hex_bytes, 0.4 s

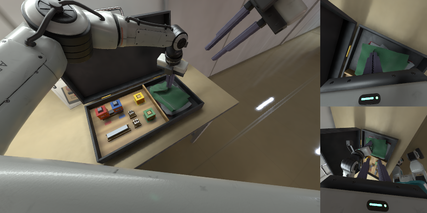R 170 175 342, -50 85 15, 48 42 -77, 30. L 51 415 446, -1 99 17, 89 9 -44, 2. Base. Head 6 54. Camera 1266, 0 81 58, 100 0 0

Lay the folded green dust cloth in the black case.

800800800800800800C457C880381077372379EFFF800800800800800
